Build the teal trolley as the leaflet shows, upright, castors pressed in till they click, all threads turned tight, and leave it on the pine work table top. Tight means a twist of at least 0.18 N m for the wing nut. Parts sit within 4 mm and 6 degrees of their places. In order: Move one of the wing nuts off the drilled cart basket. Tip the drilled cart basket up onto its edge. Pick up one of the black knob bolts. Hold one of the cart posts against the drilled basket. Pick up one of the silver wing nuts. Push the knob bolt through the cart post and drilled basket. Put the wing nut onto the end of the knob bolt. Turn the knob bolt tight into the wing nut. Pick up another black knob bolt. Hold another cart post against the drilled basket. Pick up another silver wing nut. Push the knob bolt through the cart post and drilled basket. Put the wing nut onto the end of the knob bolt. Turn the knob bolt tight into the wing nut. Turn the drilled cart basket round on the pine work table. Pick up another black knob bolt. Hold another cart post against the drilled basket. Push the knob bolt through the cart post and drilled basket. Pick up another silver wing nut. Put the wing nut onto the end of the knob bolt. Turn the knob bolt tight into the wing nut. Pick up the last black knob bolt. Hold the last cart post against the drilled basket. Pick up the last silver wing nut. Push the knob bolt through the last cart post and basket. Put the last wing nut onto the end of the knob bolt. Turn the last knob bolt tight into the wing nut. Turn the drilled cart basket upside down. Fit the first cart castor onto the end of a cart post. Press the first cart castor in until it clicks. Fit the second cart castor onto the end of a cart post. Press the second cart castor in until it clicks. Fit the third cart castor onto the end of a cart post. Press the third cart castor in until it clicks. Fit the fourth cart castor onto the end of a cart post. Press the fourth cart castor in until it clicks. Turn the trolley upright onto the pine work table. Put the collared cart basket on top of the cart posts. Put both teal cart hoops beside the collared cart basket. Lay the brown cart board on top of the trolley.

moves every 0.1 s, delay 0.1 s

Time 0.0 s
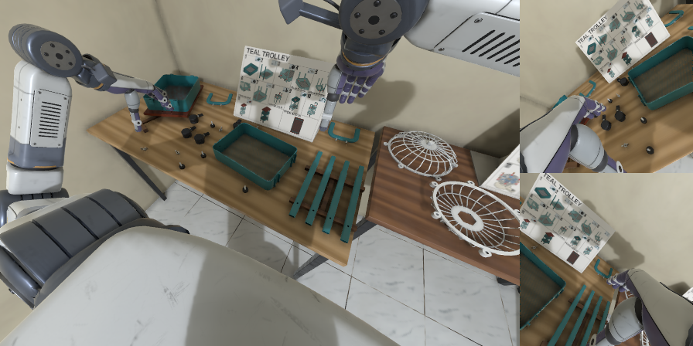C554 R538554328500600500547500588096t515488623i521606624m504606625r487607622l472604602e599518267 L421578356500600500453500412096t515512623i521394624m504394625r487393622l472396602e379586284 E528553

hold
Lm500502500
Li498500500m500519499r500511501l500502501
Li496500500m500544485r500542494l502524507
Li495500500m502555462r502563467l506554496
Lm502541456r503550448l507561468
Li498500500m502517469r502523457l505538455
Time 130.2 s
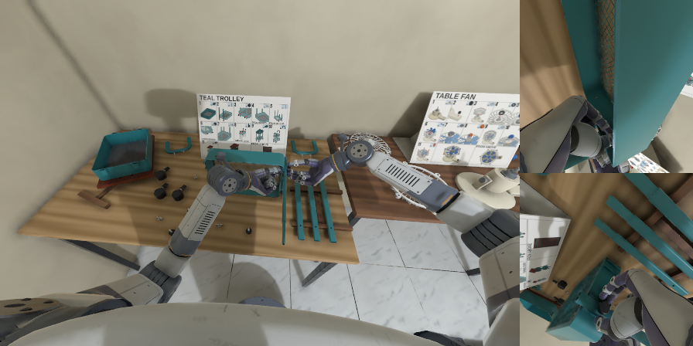C550 R527616350401500510501600510027t515526624i523568626m507568625r490540566l478539559e619584274 L516617348589494545499401489000t515459624i516447625m507455562r490456556l478458551e432632263 E505549

R500501500548500495500
R500501500549500495500
R501500500546501495500
R499500499539501497500e493530478
R498501500534500497500e479549472
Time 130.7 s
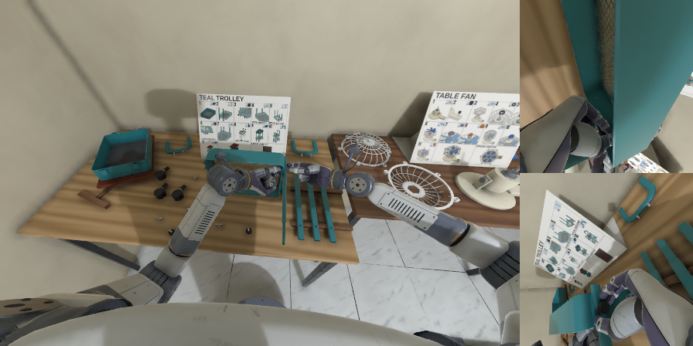C550 R527615350400500509508555583027t515526624i523568626m506567625r490540566l478539559e623591261 L516616348589494546499401489000t515459624i517447625m507455562r490456556l478458551e432632263 E505549

R498502501531500497500e462566466
R499501501531501497500i501500500e444571463 Lt503483493i503517492
R500501500531501498500i501500500e428567467 Lt504480492i504519491
R500503500531501498500e421554476 Lt504476489i504524488
R501504499530500498500
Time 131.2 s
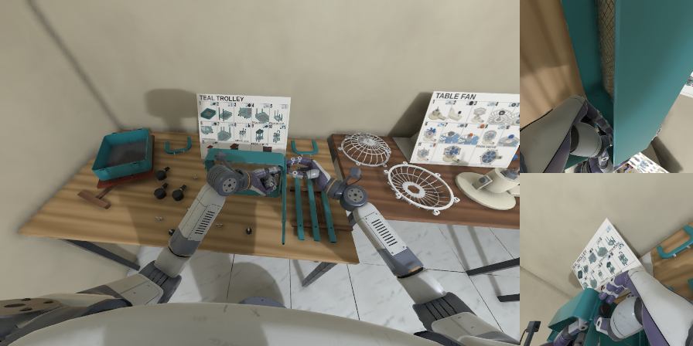C550 R527615350401501510510491599026t515526624i524567625m506567625r490540566l478539559e592628242 L516617348589494545499401489000t516459624i516447625m507455562r490456556l478458551e433632263 E505549

R501502499527500498500
R500501500517500499500
Lt503481492i503518492
hold
hold
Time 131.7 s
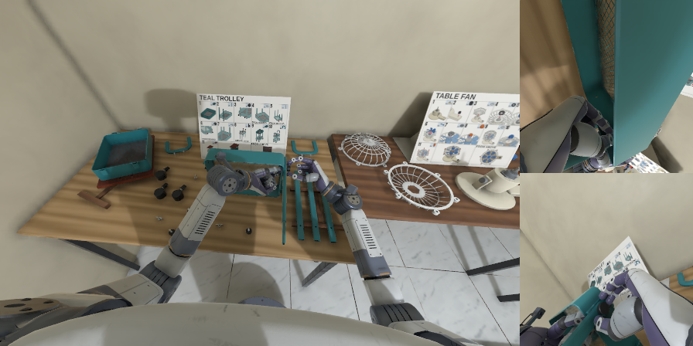C550 R527616350401500510510466594026t515526624i524567625m506567625r490540566l478539559e579633242 L516617348589494546499401489000t516459624i519447625m507455562r490456556l478458551e433632263 E505549

Li502519491
hold
hold
Rt500505500i500495500m500495500
hold
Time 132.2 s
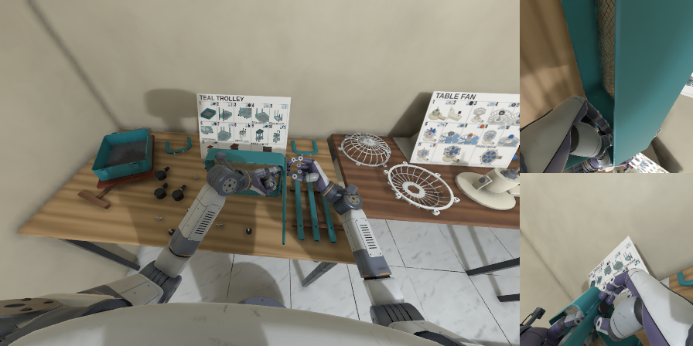C550 R527616350401500510510466594026t515526624i524567625m506567625r490540566l478539559e579633242 L516617348589494546499401489000t516459624i516447625m507455562r490456556l478458551e433632263 E505549

Rt500505500i500494500m500495500
Rt500505500i500494500m500495500
Rt500500499i500494500m500499500
Rt500503499i499498499m500499499
Rt501508498i499498499m500497499r500500499l501500499
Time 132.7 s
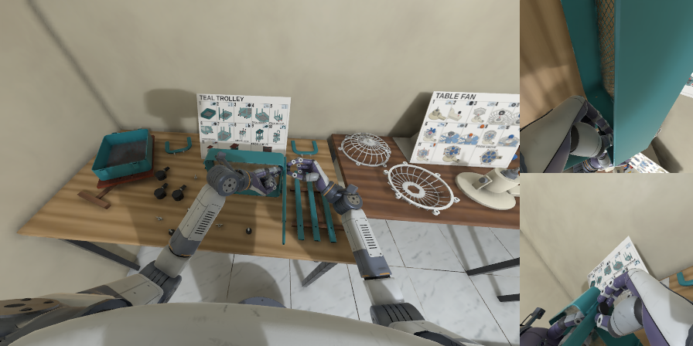C550 R527616350401500510510466594016t515529625i525560626m506562626r490540566l478539559e579633242 L516617348589494546499401489000t516459624i516447625m507455562r490456556l478458551e433632263 E505549

Rt501512497i499497498m500495498r500500497l501500497
Rt501509498m500496499
R501500500t501509498i499495499m499495498r500500497
Ri499495499r500500497l501500498
Rl501501498
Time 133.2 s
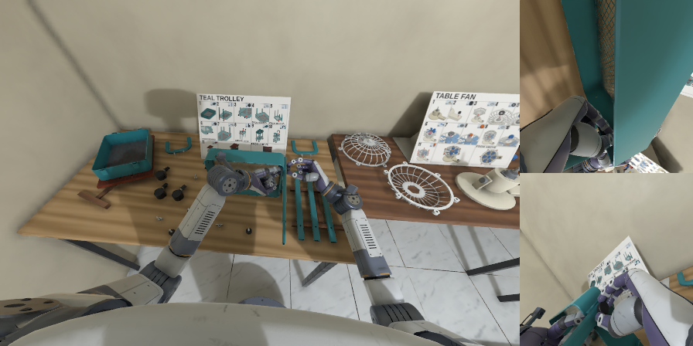C550 R527616350401500510510466594014t515531624i524560626m506561625r490540562l479539556e579633242 L516617348589494546499401489000t516459624i516447625m507455562r490456556l478458551e433632263 E505549

R501500500498500500500r500500497l500501498
R501500500489500501500t501510497l500500498
R500500500478500502500r500501497l500500498
R500500500472500503500t501511497i499495498l500501498e551478503
R500500500470500503500m500495498e567462514
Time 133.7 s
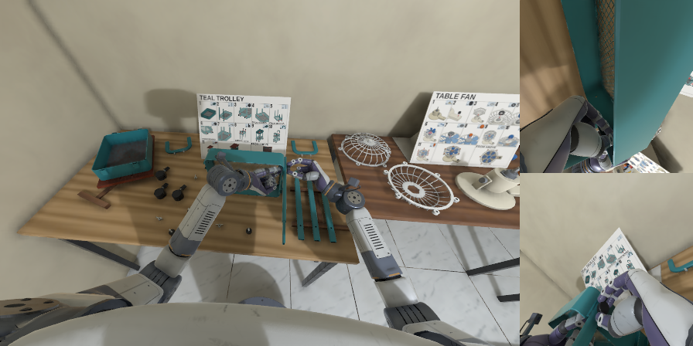C550 R527615350401500510510488599014t515532624i524560626m506561625r490541558l479540553e587630242 L516616348589494546499401489000t517459624i516447625m507455562r490456556l478458551e433632263 E505549

R500500500470500503500r499501498l500501499e569450523
R500500500469500503500t502511497i498494498m500494498l500501499e559441529 Lt501481492
R500500499468500504500r500501499e546441531 Lt501479491i504520490
R501501499468500504500r500502499 Lt502476489i505523488
R501501500464500504500i499494498
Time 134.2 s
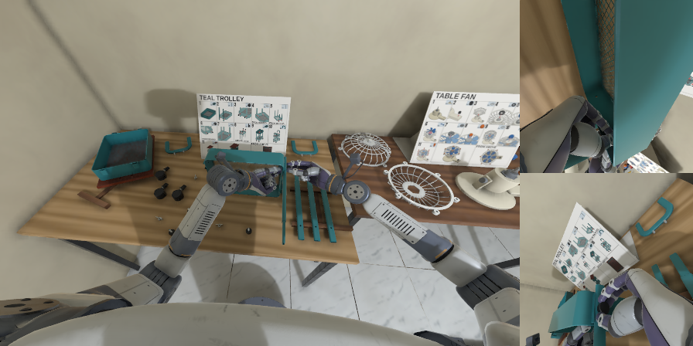C550 R527615350401500510509544590014t514532624i524560625m506561625r490542556l478542551e618604254 L516616348589494546499401489000t516459624i517447625m507455562r490456556l478458551e433632263 E505549

R501501500457500504500 Lt502472486i505526486
R501501500452500505500 Lt503471485i506527485
R500500500450500505500 Lt503469484i506529483
R500500500450499505500e489485531 Lt504466482i507532481
R500500500450499506500
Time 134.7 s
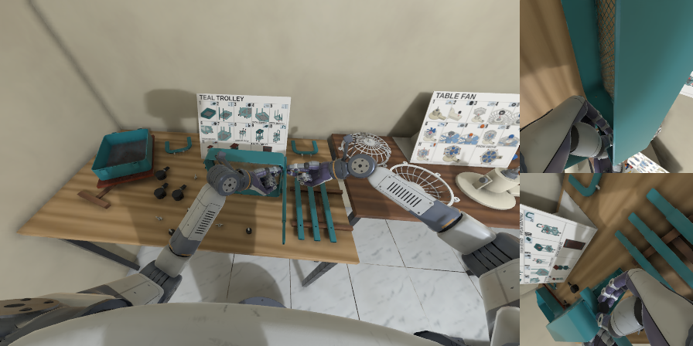C550 R527615350401500511503596527014t514532624i524560625m506561626r490543556l478542551e620592266 L516616348589494546499401489000t516459624i517448625m507455562r490456556l478458551e433632263 E505549

R500500500451499506500
R500500500451499506500 Lt504466481i507531481
R500500500451499506500
R500499500450499506500
R500499500455499505500 Lt503469484i506528483
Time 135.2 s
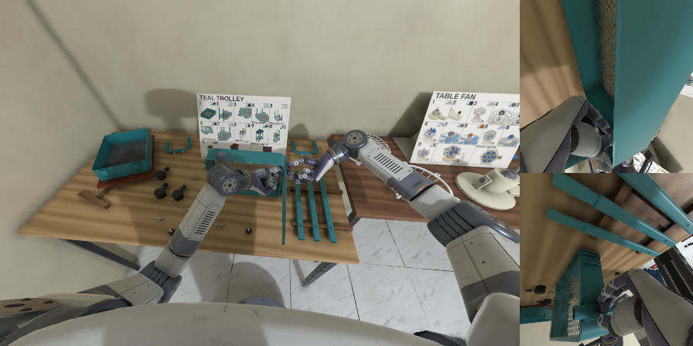C550 R527616350401500511493573432014t514532624i524560625m506561626r490543556l478542551e606589285 L516616348589494546499401489000t516459624i517448625m507455562r490456556l478458551e433632263 E505549

R500499500464500504500 Lt504466482i507531481
R500499500476500503500 Lt502473487i505525486m500499500r500500499l501500499
Lt501480492i503518492m500499499l500499499
R500500500498500501500 Lt501484494i503514494
hold
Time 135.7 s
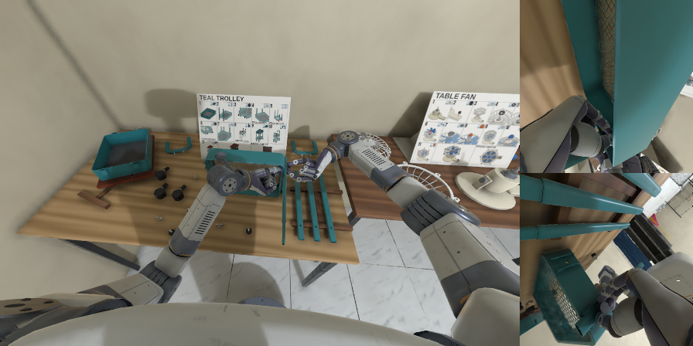C550 R527616350401500510491543410014t514532624i524560625m506561626r490543556l478542551e598590290 L516616348589494546499401489000t516459624i518447625m507454562r490457555l478458550e433632263 E505549

Lm500500501
Rt501506498i499497499m500497498
Rt501500500i500499500m500500501
R500500499507500499500t500498500i500502500m500502500
R500500500518500498500t500496500i500504500m500504500e515494493
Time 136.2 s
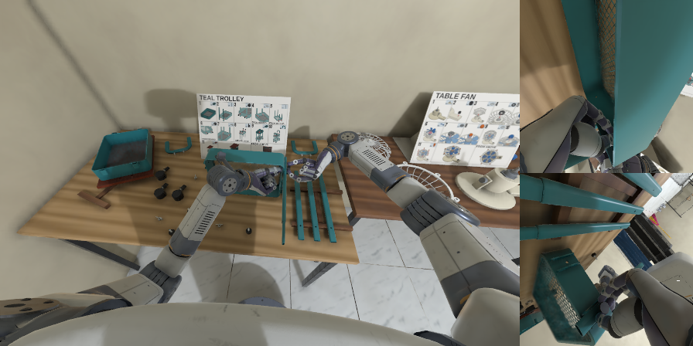C550 R527616350401500511490544411016t514530624i524560625m506562626r490543556l478542551e598590290 L516617348589494545499401489000t516459624i520447625m507454563r490457555l477457550e433632263 E505549

R500500500531500497500t500495500i500507500m500507500r500499502l500499501
R500500500541500495500i500507500m500506500r500496503l500500503
R500500499548500494500t501499500i500503500r500499505l500499504 Lt503485494i499516493l501501501
R501500500549500495500r500499503l501497504
R501500500549500495500m500499500r500501505l501498505
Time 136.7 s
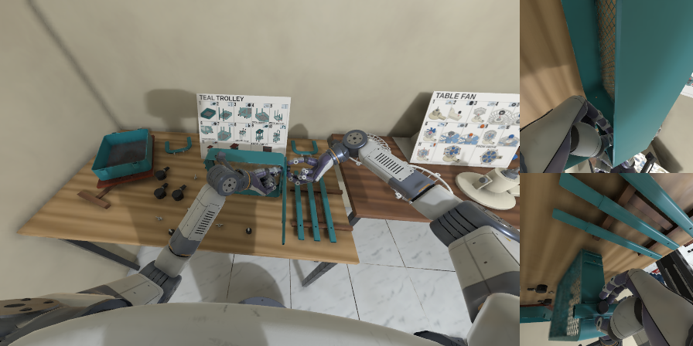C550 R527616350401500510496592460028t515526624i524568625m506568626r490541560l478541554e610588282 L516616348589494546499401489000t515459624i516447625m507454563r490457555l478458550e433632263 E505549

R501500500549501495500r500499505
R500500500549501495500r500499505
R500500500549501495500r500500502l500500502e514508471
R500500500549501495500r500500501
R501500499548500495500
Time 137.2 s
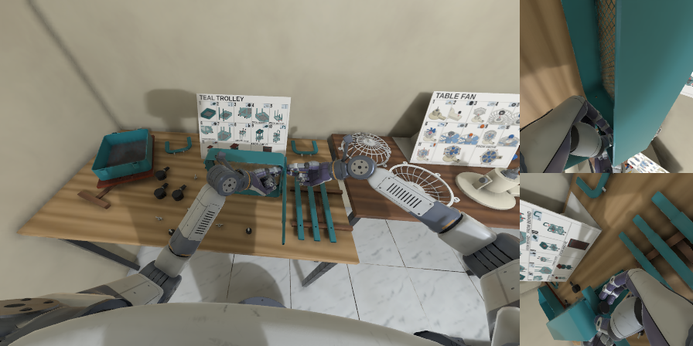C550 R527615350401500510506582557026t515526624i524567625m506567626r490540566l478539560e621594263 L516616348589494545499401489000t515459624i516447625m507454563r490457555l478458551e433632263 E505549

R501501499545500495500
R500500500538501496500
R499501501533501497500e478541476
R499501501531500498500e458559469
R499502500531500498500e439565467
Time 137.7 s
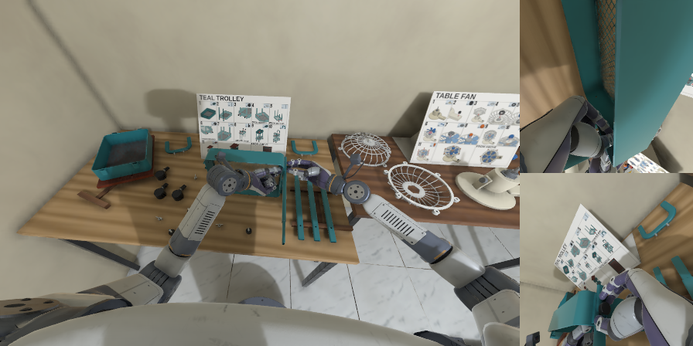C550 R527615350400501510510529595026t515526624i524567625m506567626r490540566l478539560e617605253 L516616348589494546499401489000t515459624i517447625m507454563r490457555l478458551e432632263 E505549

R500501500531501497500e426559472 Lt504483493i503517492
R500502499531501497500e423546481
R500503499530500497500
R500501500527500498500 Lt504484494
R500500500515500499500 Lt504485494i501516493
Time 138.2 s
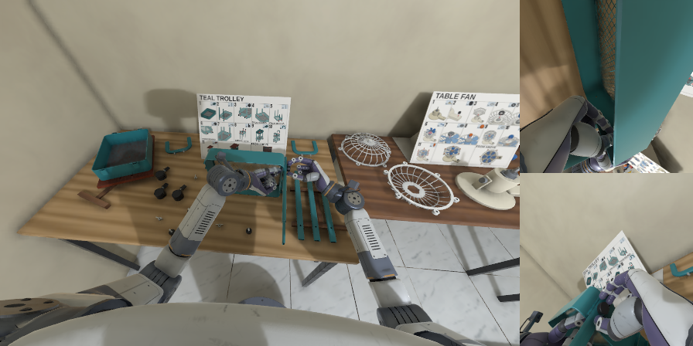C550 R527616350401500511510472596026t515526624i524567625m506567626r490540566l478539560e583632241 L516617348589494545499401489000t516459624i519447625m507454563r490457555l478458551e433632263 E505549

R499500500505500500500
R500500500501500500500
hold
Li497517492
hold
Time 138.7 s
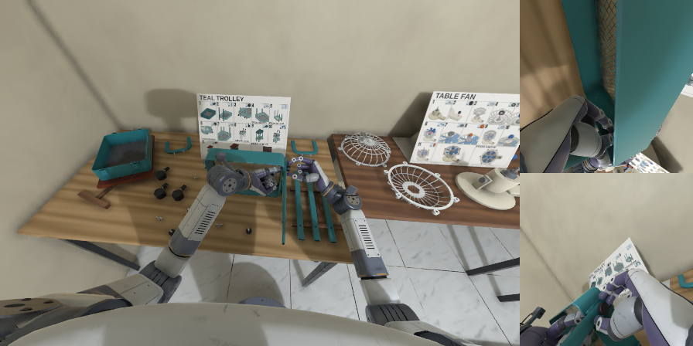C550 R527616350401500511510464593026t515526624i524567625m506567626r490540566l478539560e576633242 L516617348589494545499401489000t517458624i522447625m507454563r490457555l478458551e433632263 E505549

Rt500505500i500495500m500495500
Lt505485494i500516492
Rt500505500i500495500m500494500
Rt500504500i500495500m500494500
Rt500499500i500495500m500499499 Lt503482493i494520490
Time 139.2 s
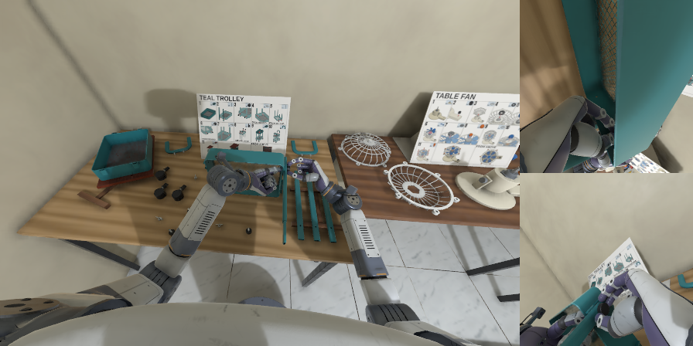C550 R527616350401500511510464593018t515530625i524562625m506563626r490540566l478539560e576633242 L516617347589494545499401489000t518458624i527449624m507454563r490457555l478458551e432632263 E505549

Ri500494500 Lt504479490i494523487
Ri500494500 Lt506477489i497525486
Rt500504499i499499499m500498499 Lt509485494i500515493
Rt500509498i499498498m500496499r500500499l501500499 Lt509483494i502513495
Rt500511497i499497498m500496499r500500497l501500497 Li502512495
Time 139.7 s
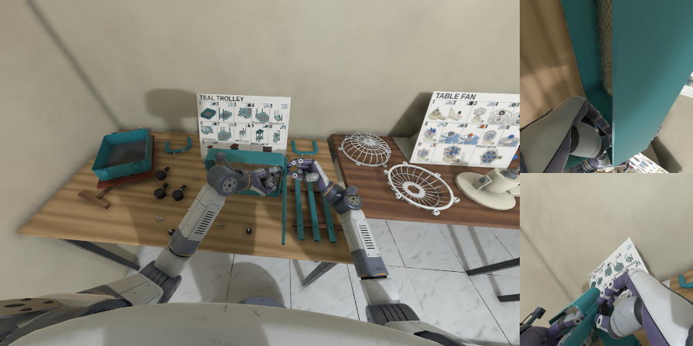C550 R527615350401500511510464593016t515529625i524558626m506562625r490540566l478539560e577633242 L516617348589494546499401489000t516460624i517448625m507454563r490457555l478458551e433632263 E505549

R500500500t500509498m500496499
Ri499495498r500500497l501500497 Li502515494
Rm500495498r500500497l501500497
Rt499508498r500500497
R500500500496500500500
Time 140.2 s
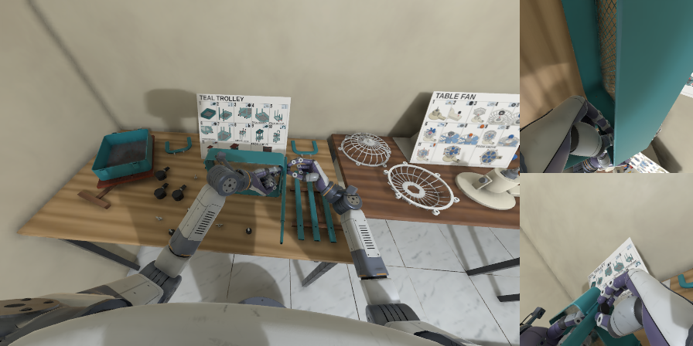C550 R527615350401500511510464593014t516531624i524558625m506562625r490540561l479539555e577633242 L516616348589494546499401489000t517459624i518447625m507454563r490457555l478458551e433632263 E505549

R500500500485500501500r500500497l500500498
R500500500475500503500t500509498l500500498
R500500500470500503500e558475505
R499500501469500503500r499501498l500501499e575457517
R499501500468500504500t501510497i499495499m500494498l500501499e575441528 Lt505479491i502518491
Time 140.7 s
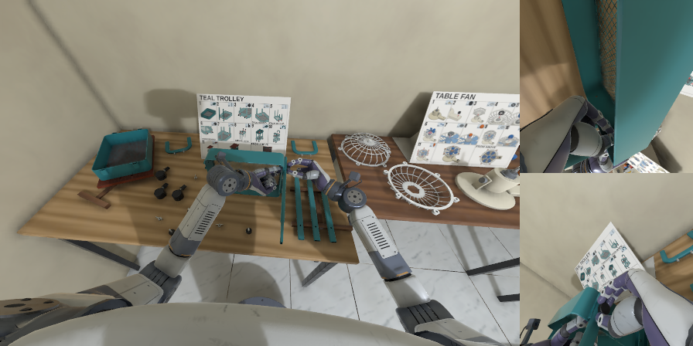C550 R527615350401501510510507599014t514531624i524557625m506562625r490540558l479540553e601622245 L516616348589494546499401489000t519460625i519447625m507454563r490457555l478458551e432632263 E505549

R500501499469500504500t502511497m500493498 Lt505476489i502522489
R500501499470500503500r500502499l500501499 Lt505472487i504523488
R500501500470500503500 Lt506467483i506525486
R500501500464500504500e511475520 Lt506464480i507529483
R500501500456500505500
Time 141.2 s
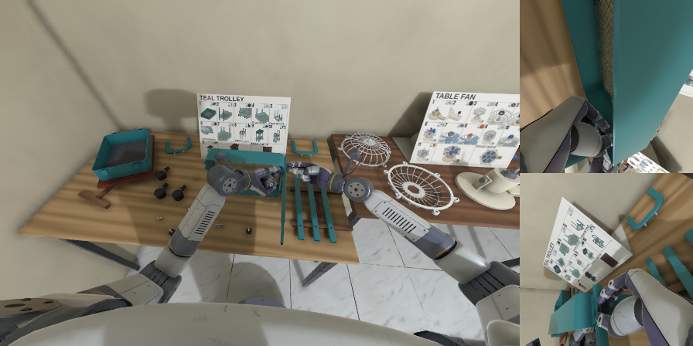C550 R527615350401500511509556583013t515531624i524557625m506562625r490542556l478541551e619603255 L516616348589494546499401489000t519460625i517449624m507454563r490457555l478458551e433632263 E505549

R500501500451500505500 Lt505464480
R500501500449499506500
R500500500450499506500
R500500500451499505500
R500500500451499505500
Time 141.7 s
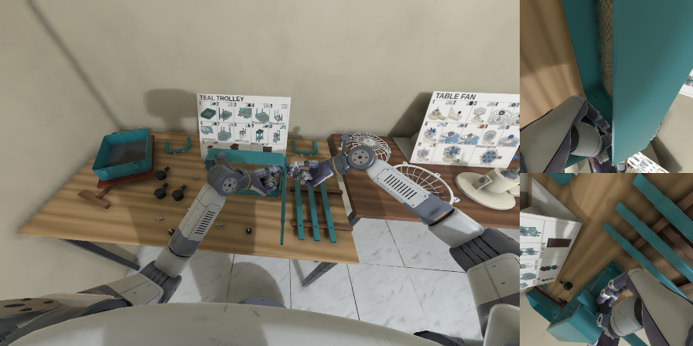C550 R527616350401500511500600506013t515531625i524557625m506562625r490542556l478541551e617594269 L516616348589494546499401489000t519460624i517449625m507454563r490457555l478458551e433632263 E505549

R500499500451499505500e478492531
R500499500451499506500
R500500500452499506500e473494528 Lt504465480i507529482
R500500499457500505500
R500499500465500504500
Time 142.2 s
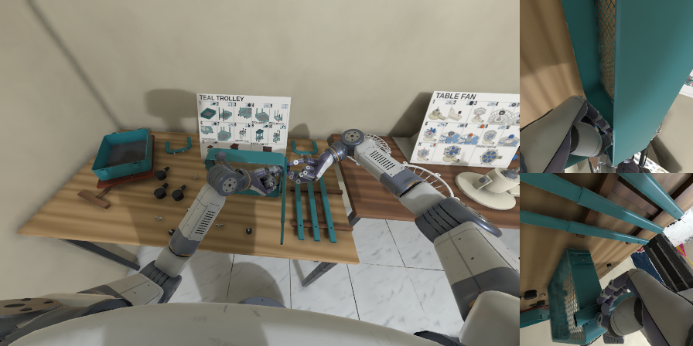C550 R527616350401500511492565424013t515531624i524557625m507562626r490542556l478541551e604590285 L516616348589494546499401489000t519459624i517448625m507454563r490457555l478458551e433632263 E505549

R500499500479499503500 Lt503466481i507530482
R500499500492499501500
hold
hold
Rt501507498i499497499m500495498 Lt502466481
R500500499502501500500t500502500i500499500m500499500
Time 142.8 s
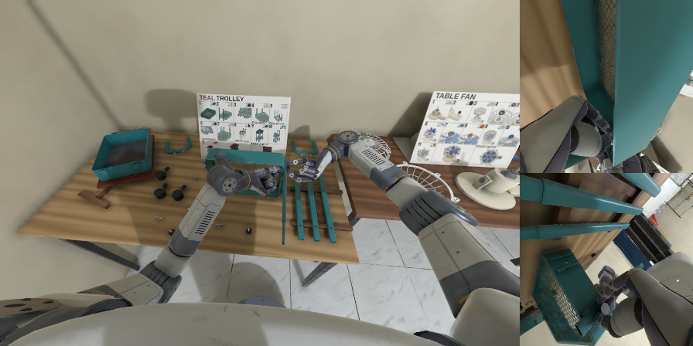C550 R527616350401500510491543410013t515531624i524557625m507562626r490542556l478541551e598590290 L516616348589494546499401489000t519459624i517448625m507454563r490457555l478458551e433632263 E505549

R500500499512501499500t500498500i500502500m500502500
R500500500525500497500t500497500i500504500m500504500
R500500500537500496500t500494500i500509500m500507500r500500501l500500501e525496484
R500500500545500495500i500510500m500507500r500499504l500500503
R500500500549500495500t500498500i499506500l500499503 Lt502466481i507531481
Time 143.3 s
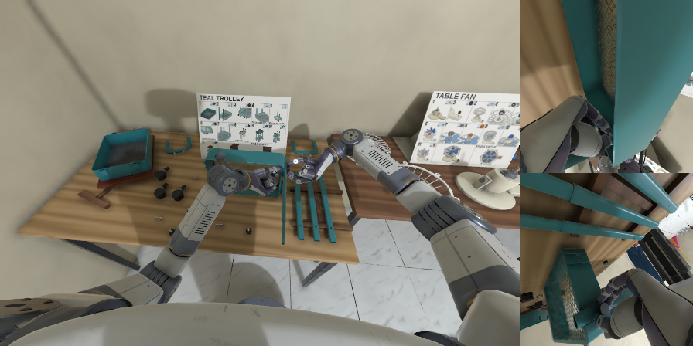C550 R527615350401500511493577436024t515526625i525564626m507566625r490542557l478541552e608589283 L516616348589494545499401489000t518459624i517448625m507454563r490457555l478458551e433632263 E505549

R500500500549500495500t500501500m500501500r500499507l501498505
R501501500549500494500m500498500r500499505 Lt501469484i506529484
R501500500550501494500i500499500r500499505l500500503 Lt500477489i504522489m500500499l500499500
R501500500550501495500r500500502l500500502e517507468 Lt500485494i503515494l500499499
R501500500549500495500l500500502
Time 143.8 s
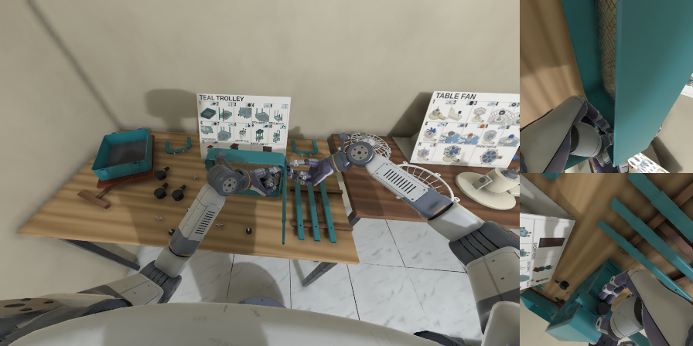C550 R527615350401500510502599515027t515526625i524568626m507568625r490540565l479539557e617592270 L516616348589494545499401489000t516459624i517447625m507454562r490457555l478458551e433632263 E505549

R500501500549500495500 Li502516493l501500500
R500501500548501495500 Lm500501501
R500501500542501496500
R499501500534501497500e485532479
R499501500531501497500e468548473 Lt503483493i497519490
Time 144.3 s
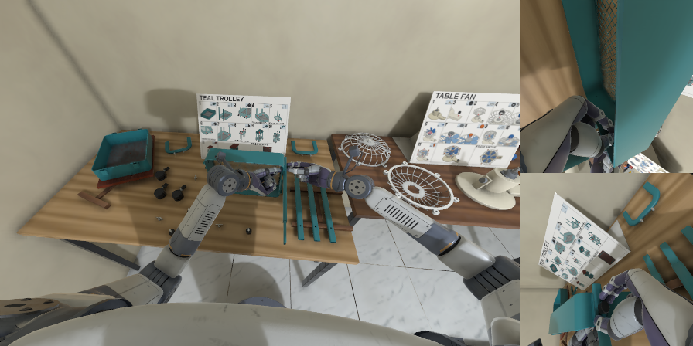C550 R527615350400500510509550586027t515526625i524567626m507568625r490540566l478539559e620601256 L516617348589494545499401489000t515458624i523448626m507455562r490457555l478458550e432632262 E505549

R499501500531500497500e449559469 Lt504479491i498523488
R499502500532500497500e431561470 Lt505477489i500525486
R500502500531501498500e421552478 Lt507473486i504528484
R500502499531500497500t499501499 Lt509469483i507531481
R500502499530500497500 Lt509467482i507532480
